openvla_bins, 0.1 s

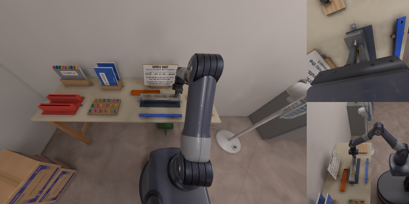R 190 -56 852, 0 62 79, -1 79 -62, 10. Base. Head 0 52. Camera 723, 0 -62 -79

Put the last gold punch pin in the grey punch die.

128 128 128 128 129 129 0 128 128 128 128 128
